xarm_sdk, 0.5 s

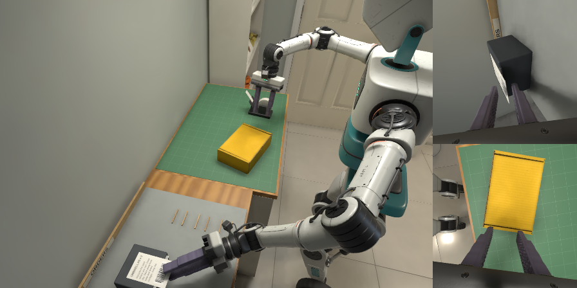R 482 -58 179, 1 14 -99, 100 -9 0, 50. L 471 690 91, 70 67 -24, -27 -6 -96, 30. Base. Camera 215 923 851, 34 -67 -66, -89 -46 1
right.set_servo_cartesian([482.4, -58.3, 179.3, -179.9, -8.0, 84.6])
right.set_gripper_position(331)
left.set_servo_cartesian([471.1, 690.3, 91.1, -103.8, 7.9, -48.3])
left.set_gripper_position(197)
base.move(0.0, 0.0, 0.0)

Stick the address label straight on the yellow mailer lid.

right.set_servo_cartesian([482.3, -58.4, 178.6, -179.9, -8.0, 84.6])
right.set_gripper_position(58)
left.set_servo_cartesian([471.2, 690.3, 90.1, -104.2, 8.2, -48.4])
left.set_gripper_position(0)
base.move(0.1, 0.1, 0.0)
